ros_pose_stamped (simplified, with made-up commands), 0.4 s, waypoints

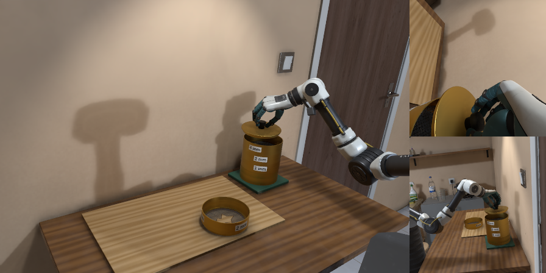R 635 -414 248, 44 -16 -88, 72 64 25, 25, tips 15 27 124, 21 66 125, 4 68 125, -13 62 122, -28 64 110. Base. Camera 148 737 654, 51 -78 -36, -83 -56 6
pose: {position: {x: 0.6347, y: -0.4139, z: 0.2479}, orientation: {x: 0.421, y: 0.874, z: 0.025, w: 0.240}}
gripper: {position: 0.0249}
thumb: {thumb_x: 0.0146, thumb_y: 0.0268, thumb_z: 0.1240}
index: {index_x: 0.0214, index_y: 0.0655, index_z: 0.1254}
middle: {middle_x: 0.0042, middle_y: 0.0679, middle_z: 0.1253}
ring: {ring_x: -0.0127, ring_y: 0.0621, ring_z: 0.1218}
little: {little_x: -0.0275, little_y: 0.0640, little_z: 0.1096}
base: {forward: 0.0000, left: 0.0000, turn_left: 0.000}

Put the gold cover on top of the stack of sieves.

pose: {position: {x: 0.6286, y: -0.4281, z: 0.2318}, orientation: {x: 0.420, y: 0.874, z: 0.026, w: 0.242}}
gripper: {position: 0.0102}
thumb: {thumb_x: 0.0144, thumb_y: 0.0388, thumb_z: 0.1211}
index: {index_x: 0.0210, index_y: 0.0605, index_z: 0.1243}
middle: {middle_x: 0.0046, middle_y: 0.0609, middle_z: 0.1225}
little: {little_x: -0.0274, little_y: 0.0639, little_z: 0.1096}
base: {forward: 0.0000, left: -0.0001, turn_left: 0.000}
